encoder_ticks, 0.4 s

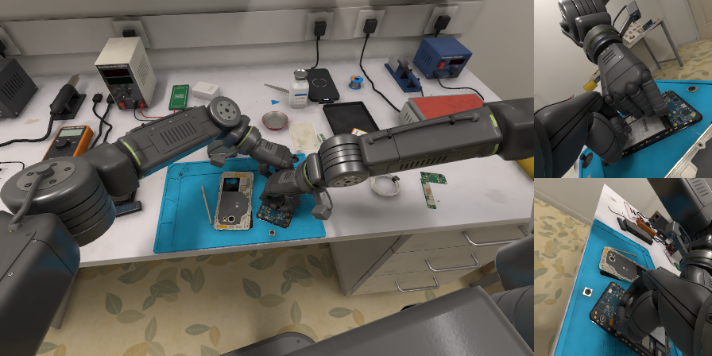R joints 95 62 -119 132 57 -36 34, 393 -130 11, -4 4 -100, 64 77 0, 0, tips 14 30 90, 15 48 91, 5 36 58, -8 35 51, -18 33 47. L joints 76 -1 -93 54 135 -66 -79, 450 -159 18, -23 -19 -96, 48 83 -28, 0, tips 17 -37 67, 14 -40 105, 5 -36 62, -8 -34 55, -18 -32 50. Torso joints 593. Base. Head -17 52. Camera 123 -23 496, 59 -18 -79, -29 -96 0
3126,2750,696,3548,2693,1640,2438,0,14,30,90,15,48,91,5,36,58,-8,35,51,-18,33,47,2913,2032,984,2666,3584,1292,1149,0,17,-37,67,14,-40,105,5,-36,62,-8,-34,55,-18,-32,50,593,0,0,2048,1856,2641

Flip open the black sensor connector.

3127,2750,696,3546,2697,1640,2435,6,14,26,90,15,53,92,5,36,63,-9,35,54,-17,32,50,2906,2028,979,2658,3579,1294,1144,0,17,-37,67,14,-38,104,5,-36,62,-8,-34,55,-19,-32,51,592,0,0,2048,1855,2641
